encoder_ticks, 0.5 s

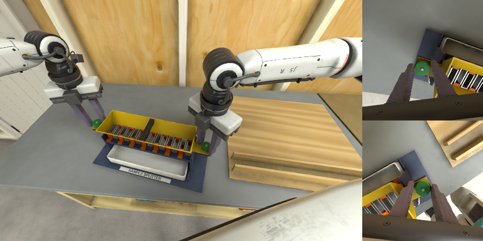R joints 97 47 -97 125 -87 87 145, 356 -172 142, -1 -2 -100, -93 -37 2, 39. L joints 99 25 -105 71 -79 82 -140, 565 164 143, 0 0 -100, -7 -100 0, 38. Torso joints 393. Base. Head -17 48. Camera 145 -23 540, 63 -20 -75, -30 -96 0
3146,2585,950,3469,1058,3040,3703,39,3173,2338,859,2857,1149,2986,454,38,393,0,0,2048,1852,2599

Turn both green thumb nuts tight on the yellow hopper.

3144,2587,956,3470,1059,3043,3026,39,3188,2334,836,2860,1166,2977,1130,38,392,0,0,2048,1853,2599
